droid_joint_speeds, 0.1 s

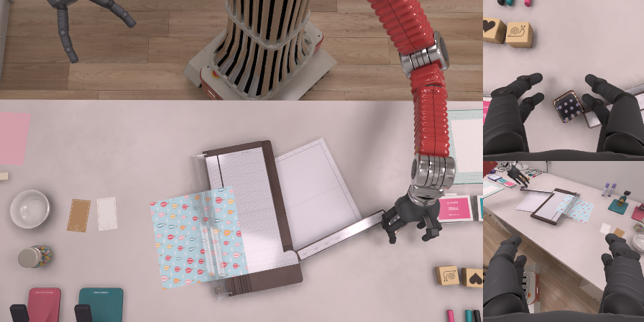R joints 47 22 -19 110 80 -89 61, 523 -44 252, 14 83 -54, 99 -15 3, 126, tips 18 -74 147, 18 74 147, -18 74 147, -18 -74 147. L joints -16 40 52 101 -148 81 -73, 299 771 41, 32 45 -84, 76 -64 -6, 65, tips 18 41 146, 18 -41 147, -18 -41 147, -18 41 147. Torso joints 357. Camera 599 467 1035, -13 -12 -98, -71 71 0

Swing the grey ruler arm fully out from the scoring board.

[0.03, 0.00, 0.00, 0.00, 0.01, -0.01, 0.02, 0.00, 0.000, 0.000, 0.000, 0.000, 0.000, 0.000, 0.000, 0.000, 0.000, 0.000, 0.000, 0.000, 0.04, -0.07, 0.10, 0.00, -0.02, 0.03, -0.14, 0.48, 0.000, 0.000, 0.000, 0.000, 0.000, 0.000, 0.000, 0.000, 0.000, 0.000, 0.000, 0.000, -0.011]
